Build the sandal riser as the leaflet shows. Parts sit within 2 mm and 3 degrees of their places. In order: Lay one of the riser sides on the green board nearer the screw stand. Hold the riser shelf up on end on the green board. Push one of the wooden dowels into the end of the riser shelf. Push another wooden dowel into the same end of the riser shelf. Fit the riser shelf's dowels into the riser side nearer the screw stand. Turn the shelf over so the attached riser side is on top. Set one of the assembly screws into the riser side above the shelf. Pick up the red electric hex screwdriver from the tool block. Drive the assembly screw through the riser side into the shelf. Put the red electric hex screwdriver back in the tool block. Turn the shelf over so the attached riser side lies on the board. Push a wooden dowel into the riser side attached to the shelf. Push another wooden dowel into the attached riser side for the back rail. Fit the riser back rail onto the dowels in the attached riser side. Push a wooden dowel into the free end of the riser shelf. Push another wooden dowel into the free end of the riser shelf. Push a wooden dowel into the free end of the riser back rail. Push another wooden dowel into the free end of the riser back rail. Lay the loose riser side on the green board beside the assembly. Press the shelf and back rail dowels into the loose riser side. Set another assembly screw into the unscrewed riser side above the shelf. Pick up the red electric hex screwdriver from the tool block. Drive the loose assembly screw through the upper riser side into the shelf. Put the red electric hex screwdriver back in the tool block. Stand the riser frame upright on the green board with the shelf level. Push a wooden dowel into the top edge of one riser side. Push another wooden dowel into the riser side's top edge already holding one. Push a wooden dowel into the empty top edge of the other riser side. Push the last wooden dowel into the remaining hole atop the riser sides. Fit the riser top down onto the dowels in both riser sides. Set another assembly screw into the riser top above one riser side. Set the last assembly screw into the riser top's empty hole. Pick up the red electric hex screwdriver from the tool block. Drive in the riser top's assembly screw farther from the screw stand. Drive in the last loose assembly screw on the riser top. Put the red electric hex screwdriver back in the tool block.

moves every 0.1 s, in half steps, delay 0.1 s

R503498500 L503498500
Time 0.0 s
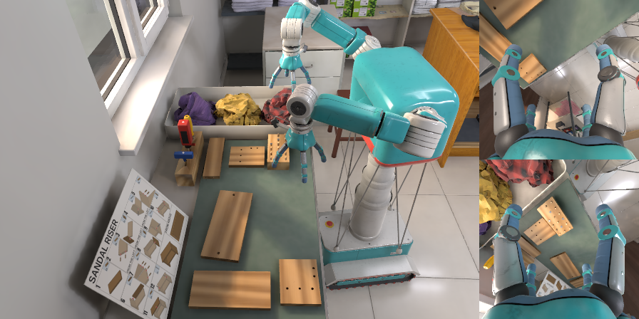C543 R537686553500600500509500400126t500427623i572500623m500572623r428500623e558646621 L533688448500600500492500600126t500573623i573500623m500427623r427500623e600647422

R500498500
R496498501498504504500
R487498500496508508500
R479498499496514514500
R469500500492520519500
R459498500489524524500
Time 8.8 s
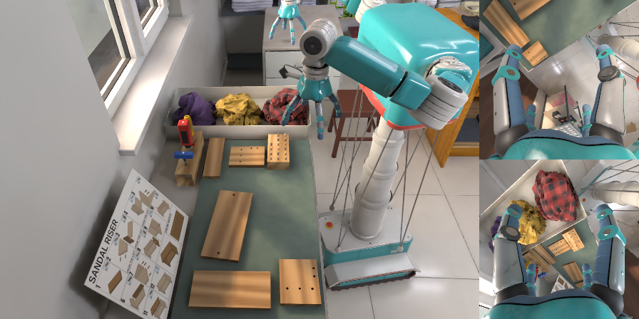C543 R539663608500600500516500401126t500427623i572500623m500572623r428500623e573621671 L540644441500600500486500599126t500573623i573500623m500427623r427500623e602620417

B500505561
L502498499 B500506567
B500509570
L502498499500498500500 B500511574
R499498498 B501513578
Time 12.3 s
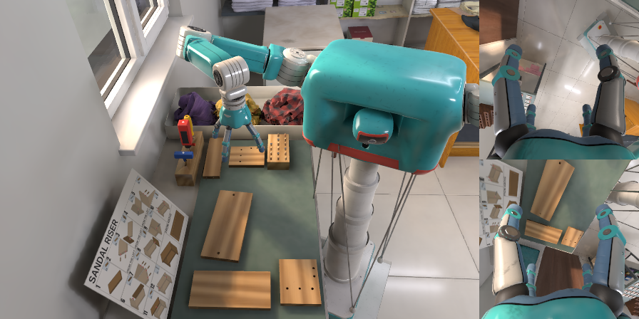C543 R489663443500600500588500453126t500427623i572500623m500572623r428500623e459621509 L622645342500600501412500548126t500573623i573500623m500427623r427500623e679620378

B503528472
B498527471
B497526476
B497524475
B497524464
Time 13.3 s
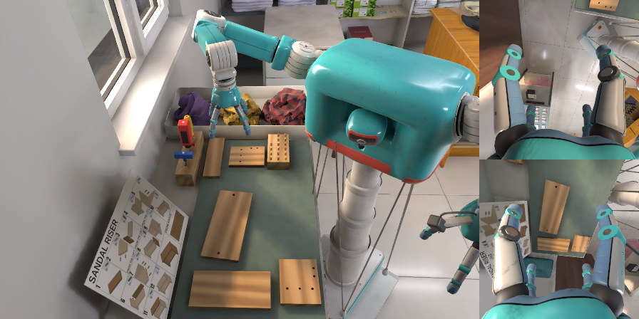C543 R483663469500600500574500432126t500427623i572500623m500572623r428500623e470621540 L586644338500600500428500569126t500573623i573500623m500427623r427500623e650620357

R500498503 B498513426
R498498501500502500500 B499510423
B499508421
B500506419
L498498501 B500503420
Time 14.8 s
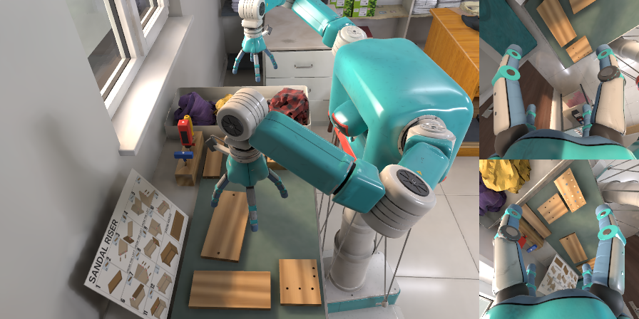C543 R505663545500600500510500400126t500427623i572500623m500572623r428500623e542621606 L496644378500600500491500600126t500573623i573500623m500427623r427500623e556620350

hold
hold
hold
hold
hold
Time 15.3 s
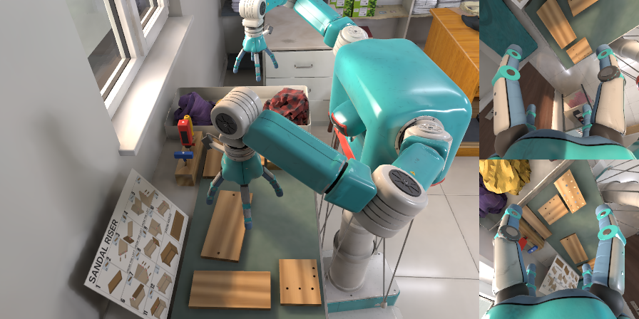C543 R505663545500600500510500400126t500427623i572500623m500572623r428500623e542621606 L494644378500600500492500600126t500573623i573500623m500427623r427500623e554620350

R503496500
hold
hold
hold
Li501500500r499500500 B500500500
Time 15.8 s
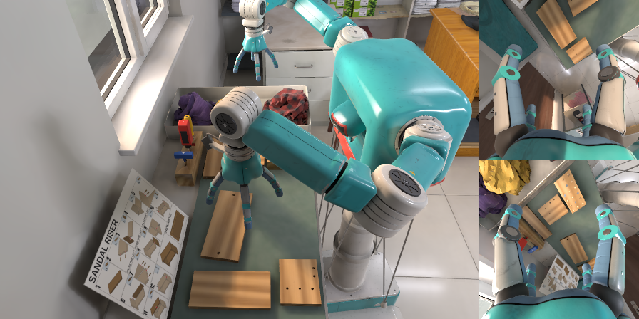C543 R505663545500600500510500400126t500427623i572500623m500572623r428500623e543621606 L494644378500600500492500600126t500573623i573500623m500427623r427500623e554620350

Li506500497r494500497
Li512500494r488500494
Li515500492r485500492
Li515500491r485500491
Li511500492r489500492
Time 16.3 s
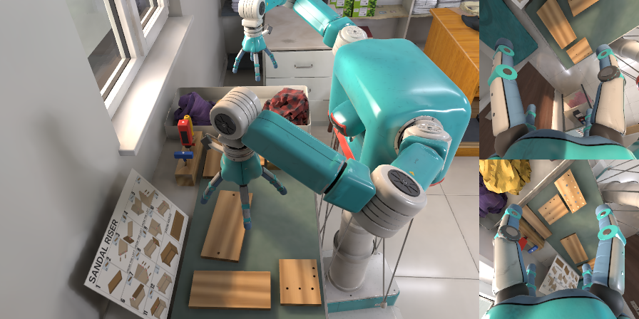C543 R505663545500600500510500400126t500427623i572500623m500572623r428500623e542621606 L494644378500600500492500600126t500573623i586500617m500427623r414500617e554620350

Li506500495r494500495
Li503500497r497500497
Li503500497r497500497
L504502502500502500500t500499500i505500495m500501500r495500495
L507518505500510500500e511498494
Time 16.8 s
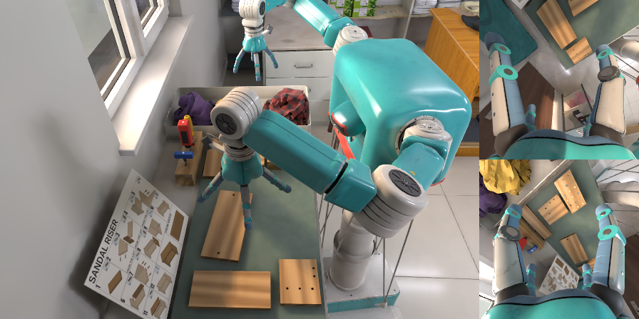C543 R505663545500600500510500400126t500427623i572500623m500572623r428500623e542621606 L494645378500600500492500600126t500573623i591500613m500427623r409500613e555620350

L512542508500520500500e517502486
L520568512500534500500
L528592516500546500500
R503498500 L534608516500552500500
L535612518500554500500
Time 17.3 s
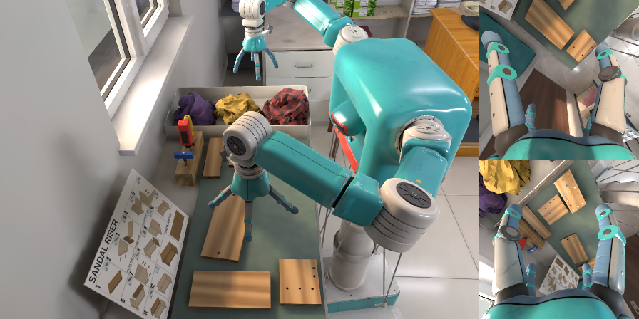C543 R505663545500600500510500400126t500427623i572500623m500572623r428500623e542620606 L499662381501600500521500598126t500572623i592500612m500428623r408500612e559624345

L538614521500554500500
L539612520500554500500
L541612518500556500500
L541612518500556500500
L541612518500554500500
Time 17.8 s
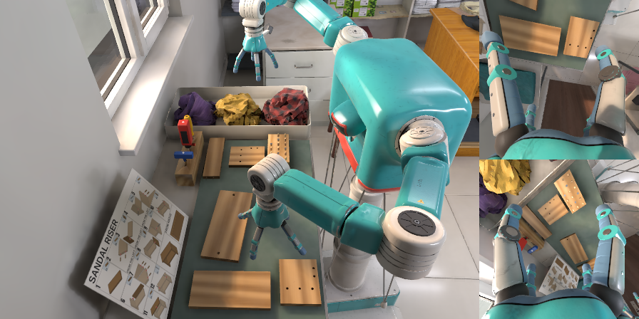C543 R505663545500600500510500400126t500427623i572500623m500572623r428500623e543620606 L509694386501600499567500574126t500572623i592500612m500428623r408500612e564635340

L542612520500554500500
L544612519502554499500
L544612519502554499500
L542612517500554500500
L542610517501554502500e495550504
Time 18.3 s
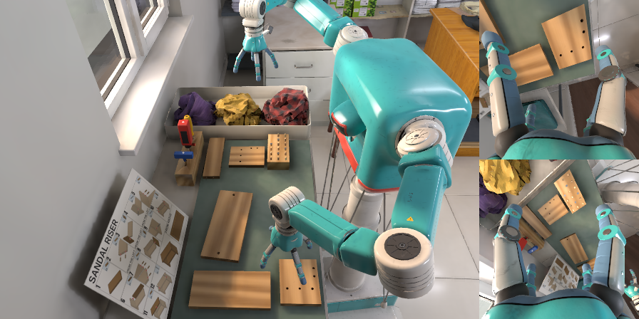C543 R505663545500600500510500400126t500427623i572500623m500572623r428500623e543620606 L520725391501600499595499532126t500572623i592500612m500428623r408500612e564649338

L540604514501550502500
L533588512500542500500
L525564508500530500500
L515538506500518500500
L507514502
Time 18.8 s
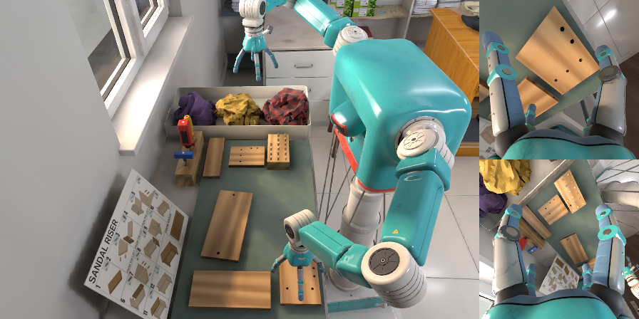C543 R505663545500600500510500400126t500427623i572500623m500572623r428500623e543621606 L528748394500600500600500495126t500572623i592500612m500428623r408500612e563662340

hold
hold
hold
hold
L502494499
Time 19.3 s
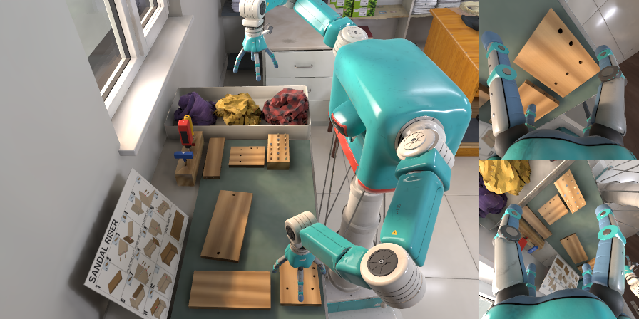C543 R505663545500600500510500400126t500427623i572500623m500572623r428500623e543621606 L529750395500600500600500493126t500572623i592500612m500428623r408500612e563663340

hold
hold
L501496502
hold
L501498502
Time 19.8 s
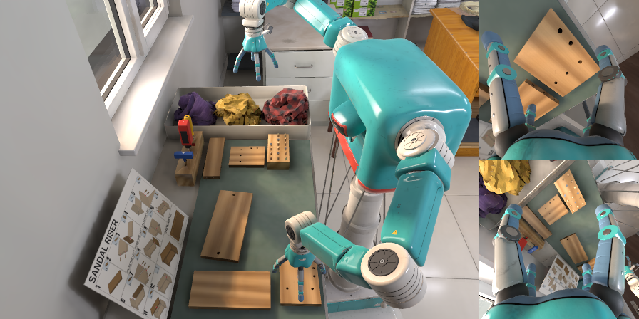C543 R505663545500600500510500400126t500427623i572500623m500572623r428500623e543621606 L529749395500600500600500493126t500572623i592500612m500428623r408500612e563662340

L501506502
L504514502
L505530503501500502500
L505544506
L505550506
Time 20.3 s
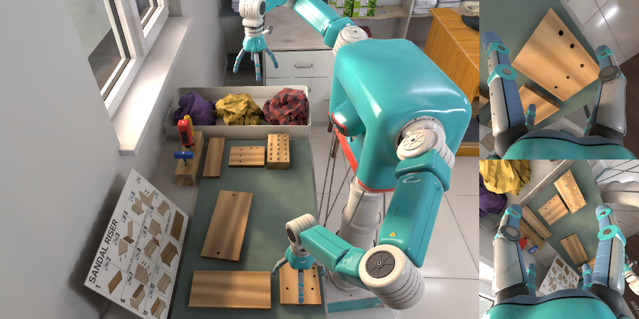C543 R505663545500600500510500400126t500427623i572500623m500572623r428500623e543621606 L529754395500600500600500493126t500572623i592500612m500428623r408500612e563665340

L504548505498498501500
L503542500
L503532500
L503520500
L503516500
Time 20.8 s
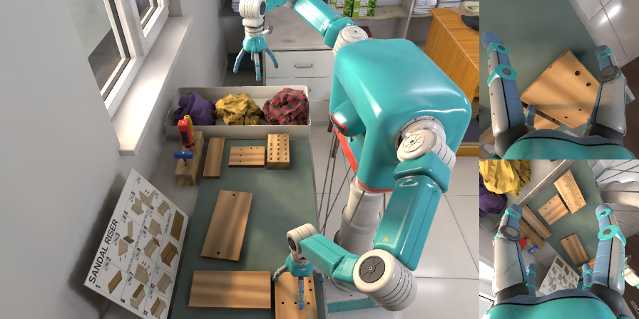C543 R505663545500600500510500400126t500427623i572500623m500572623r428500623e543621606 L529765396498600500600502494126t500572623i592500612m500427622r408500612e562673343

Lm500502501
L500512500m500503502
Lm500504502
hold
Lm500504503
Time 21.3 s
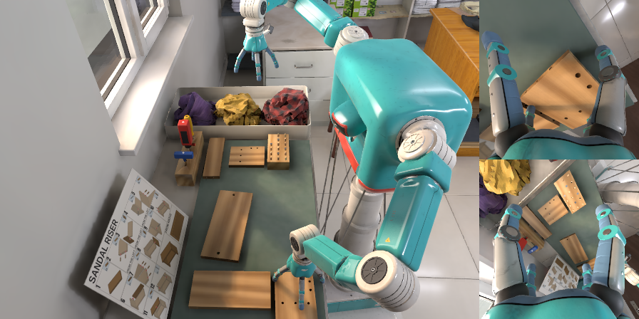C543 R505663545500600500510500400126t500427623i572500623m500572623r428500623e543621606 L530765396495600500600505495126t500572623i592500612m500426622r408500612e563674343

L502504499m500504503
L502496499m500505503
L500482500499502493500
L500466500m500505502
L501450502502500499500m500502501
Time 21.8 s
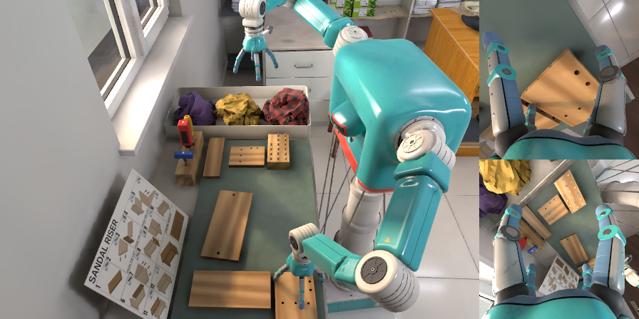C543 R505663545500600500510500400126t500427623i572500623m500572623r428500623e543621606 L530763396497600500600503494126t500572623i592500612m500430624r408500612e563673342

L501442502501498502500m500499499
L501444502500498503500m500498499
L500450500
L500462500m500498499
L500474500
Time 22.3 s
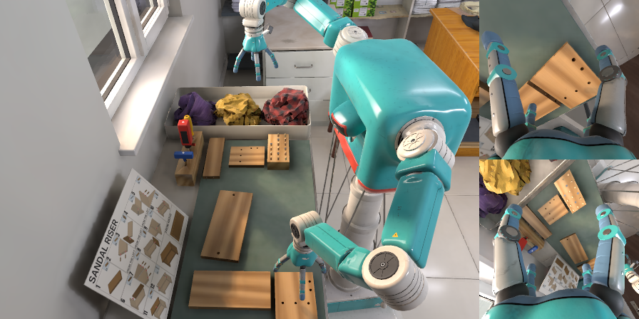C543 R505663545500600500510500400126t500427623i572500623m500572623r428500623e543621606 L529750396496600500600504495126t500572623i592500612m500429624r408500612e564665340

L501484502500500503500
hold
L502498499500500500500
hold
hold
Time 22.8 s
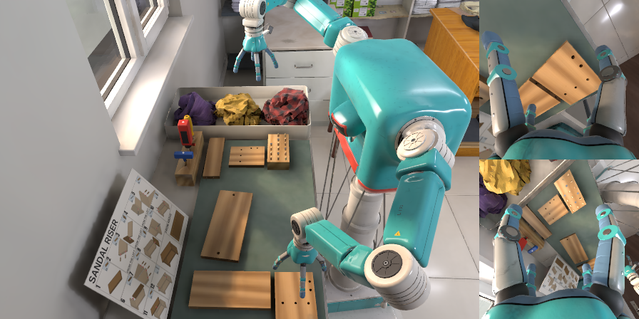C543 R505663545500600500510500400126t500427623i572500623m500572623r428500623e543621606 L529747396495600500600505495126t500572623i592500612m500428623r408500612e564663339

L497508497
L494518492500500497500
L489534486499500496500
L485548481499500496500
L488554482501500494500
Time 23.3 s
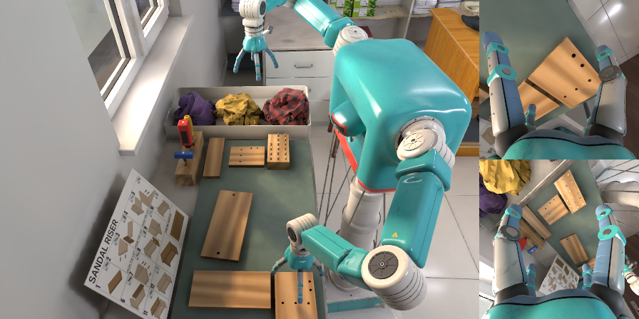C543 R505663545500600500510500400126t500427623i572500623m500572623r428500623e543621606 L527753394497600500600503495126t500572623i592500612m500428623r408500612e564665340

L491554486
L495546494
L500536497
L502522499
L503518500
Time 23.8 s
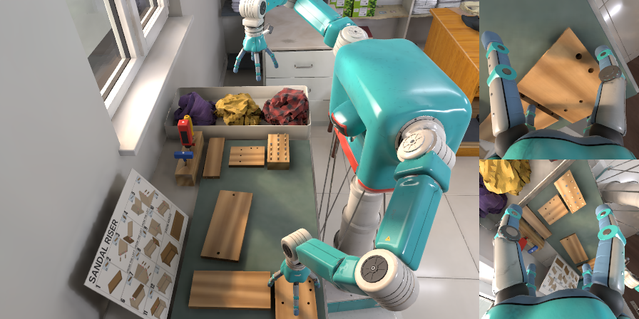C543 R505663545500600500510500400126t500427623i572500623m500572623r428500623e543621606 L525765392498600500600502495126t500572623i592500612m500427622r408500612e562672342

L500516500m500503501
hold
Lm500505502
hold
L502510499m500506503
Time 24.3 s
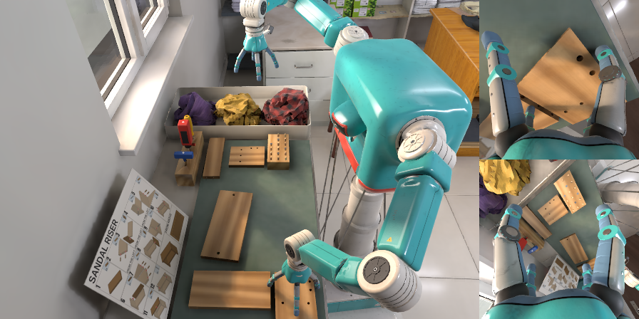C543 R505663545500600500510500400126t500427623i572500623m500572623r428500623e543621606 L525765392495600500600505495126t500572623i592500612m500425621r408500612e563672342

L502504499
L502494499m500507504
L500478500499500493500m500508504
L500462500499500496500
L501448502500500500500m500503501
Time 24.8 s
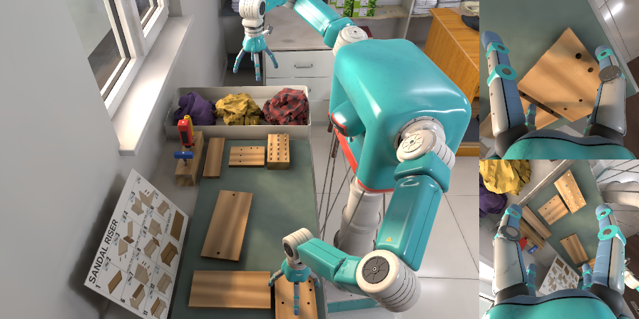C543 R505663545500600500510500400126t500427623i572500623m500572623r428500623e543621606 L525763392497600500600503495126t500572623i592500612m500430625r408500612e563671342

L501442502m500498499
L502446499500500503500m500496498e502460490
L500452500e504468492
L501464502e505480493
L501476502501500502500e505488496
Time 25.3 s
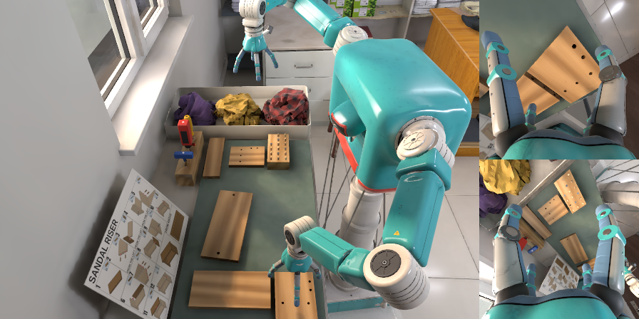C543 R505663545500600500510500400126t500427623i572500623m500572623r428500623e543621606 L525750392496600500600504495126t500572623i592500612m500429624r408500612e564662339

hold
L500494500
hold
hold
L502504496499500498500
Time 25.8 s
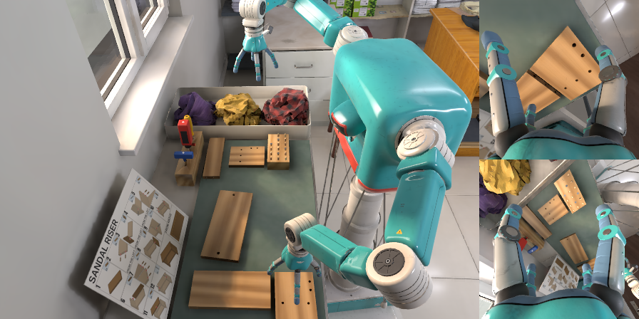C543 R505663545500600500510500400126t500427623i572500623m500572623r428500623e543620606 L525748392495600501600505495126t500572623i592500612m500428623r408500612e565661339

L501512489
L502526480500500497500
L503536475499500496500
L503542475499500496500
L499544477499500496500
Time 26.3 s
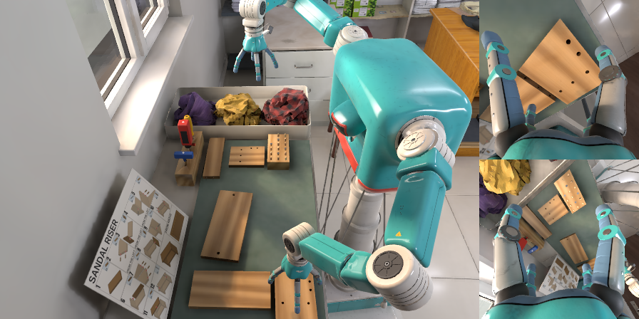C543 R505663545500600500510500400126t500427623i572500623m500572623r428500623e543620606 L525754387498600500600502495126t500572623i592500612m500428623r408500612e565663339

L500544484
L501540492
L502532496
L503524497
L503518500
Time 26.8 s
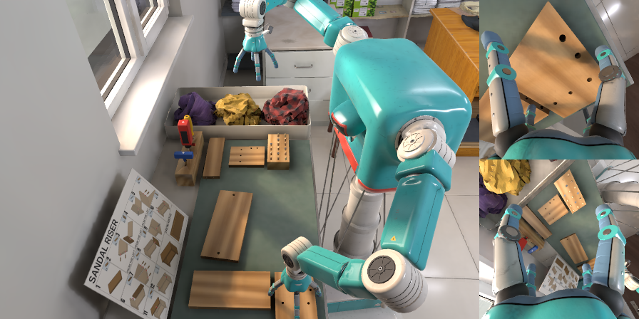C543 R505663545500600500510500400126t500427623i572500623m500572623r428500623e543620606 L525764384499600500600501495126t500572623i592500612m500428623r408500612e565669340

L500518500
hold
Lm500503502
L500512500m500504502
Lm500505502
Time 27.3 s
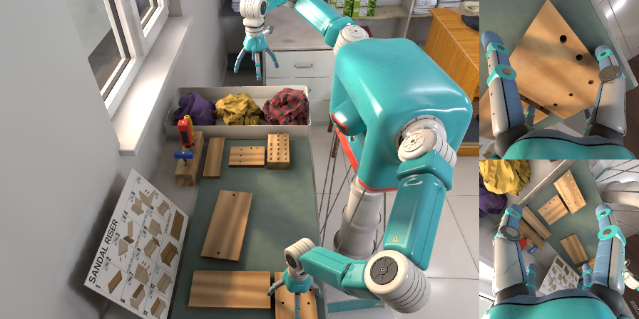C543 R505663545500600500510500400126t500427623i572500623m500572623r428500623e543620606 L525765385495600500600505495126t500572623i592500612m500425622r408500612e566669340

L502510499m500506503
L502504499m500507503
L502494499m500508503
L500478500499500493500m500508503
L501462502499500496500i502500498m500507503
L501448502500500500500m500502501r498500498
L500442500i504500496m500498499
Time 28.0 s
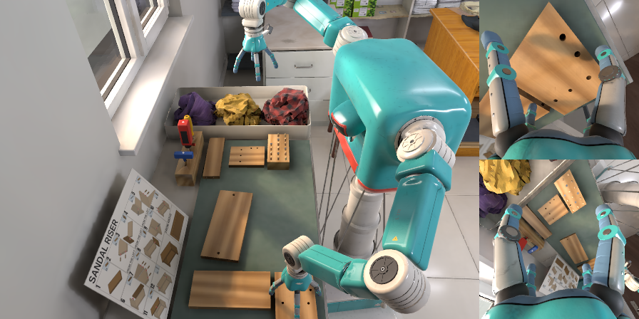C543 R505663545500600500510500400126t500427623i572500623m500572623r428500623e543620606 L525762384497600500600503495126t500572623i592500612m500431624r408500612e566667339

L500444500500498503500m500496499
L500450500m500497499r498500498
L502464499m500498499
L500476500
L501488502501500502500
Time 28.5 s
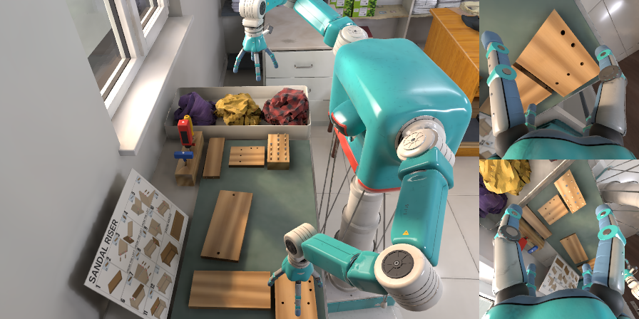C543 R505663545500600500510500400126t500427623i572500623m500572623r428500623e543620606 L525749384496600500600504496126t500572623i592500612m500429624r410500614e568659337

Lr496500497
hold
Li502500498
Lr497500497
Lr497500497
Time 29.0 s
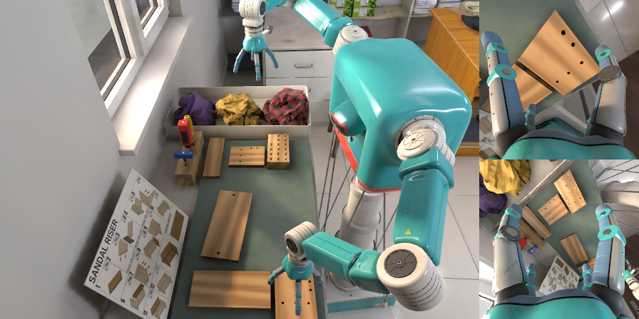C543 R505663545500600500510500400126t500427623i572500623m500572623r428500623e543620606 L525748385495600500600505496126t500572623i592500612m500428623r407500612e569658336

Li502500498r497500497
Lr498500498
hold
hold
L503508500499502498500i504500497r496500496
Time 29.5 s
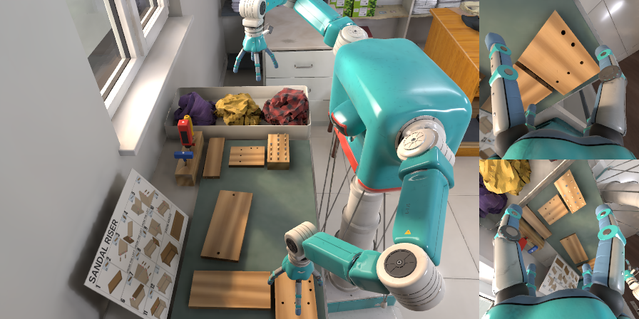C543 R505663545500600500510500400126t500427623i572500623m500572623r428500623e543620606 L525748384495600500600505496126t500572623i590500614m500428623r408500612e569658336

L503520500
L503538500500500497500
L501550502501500494500i503500497
L503554500i503500497
L502552499500502497500i503500497
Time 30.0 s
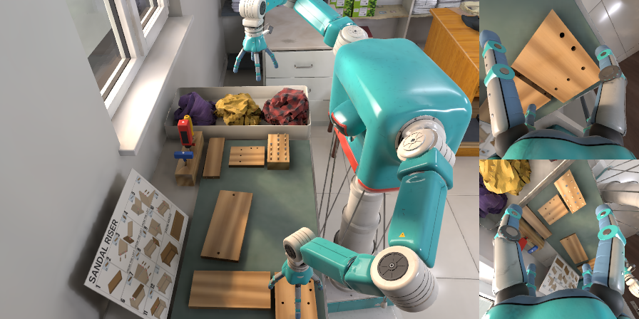C543 R505663545500600500510500400126t500427623i572500623m500572623r428500623e543620606 L525755385498600500600502495126t500572623i593500611m500428623r408500612e567663338

L503544500i502500498
L501532502
L500520500
L502520499i504500496
Lm500501501
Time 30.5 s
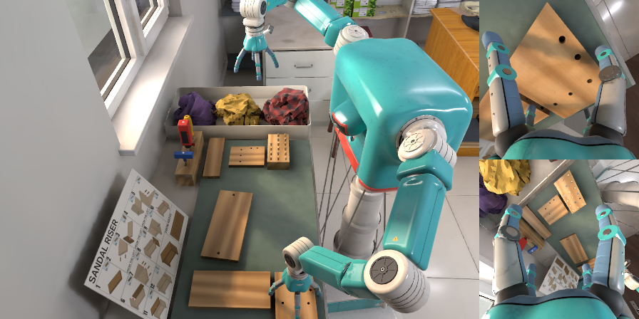C543 R506663545500600500510500400126t500427623i572500623m500572623r428500623e543620606 L525765385497600500600503494126t500572623i592500612m500427622r408500612e566669340

hold
hold
Lm500502502
hold
L500506500
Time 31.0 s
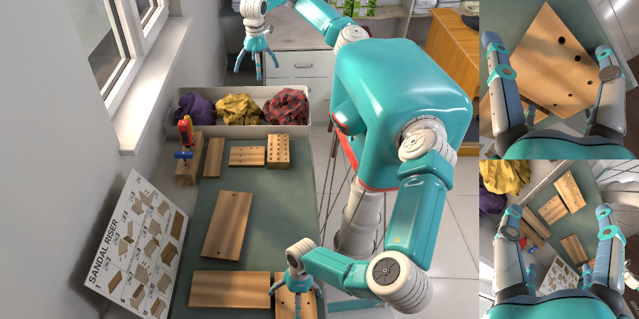C543 R506663545500600500510500400126t500427623i572500623m500572623r428500623e543620606 L525765385495600500600505494126t500572623i592500612m500427622r408500612e567670340

L500498500
L497482500498500491500m500503501
L498462501499500496500
L500446500500500500500m500501500
L503442500m500499499e504458489
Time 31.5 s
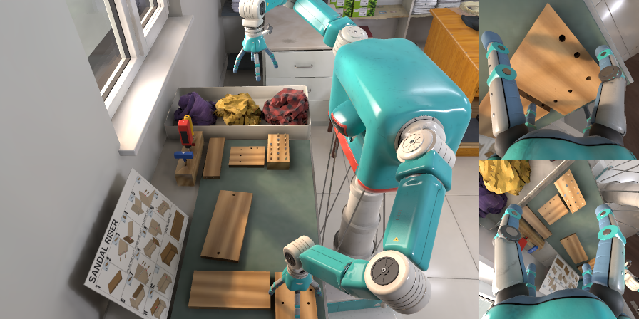C543 R505663545500600500510500400126t500427623i572500623m500572623r428500623e543621606 L525762385497600500600503494126t500572623i592500612m500430624r408500612e566667339

L503444500498500501500
L503450500500500503500
L503464500
L502476499
L500488500
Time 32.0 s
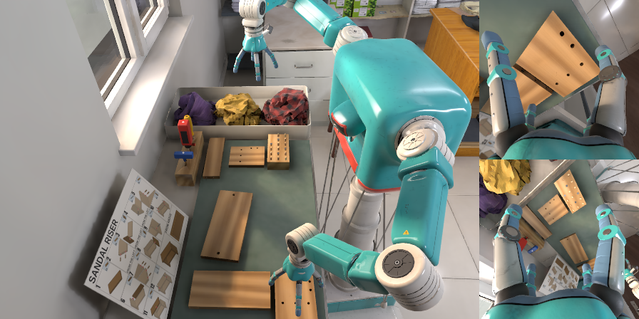C543 R505663545500600500510500400126t500427623i572500623m500572623r428500623e543620606 L525749385495600500600505494126t500572623i592500612m500429623r408500612e568658337

hold
hold
hold
L503508500
L503520500500500497500
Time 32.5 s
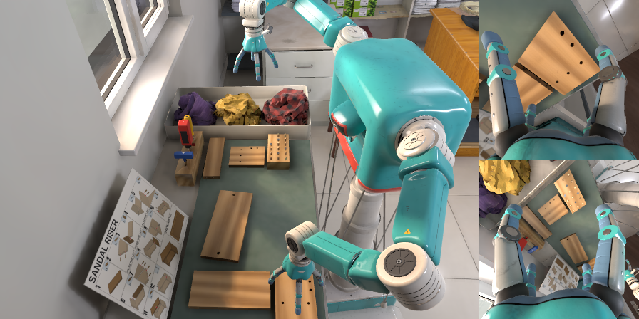C543 R505663545500600500510500400126t500427623i572500623m500572623r428500623e543621606 L525747385495600500600505494126t500572623i592500612m500429623r408500612e569658336

L500538500
L500550500501500494500
L500554500
L500552500500500497500
L500544500
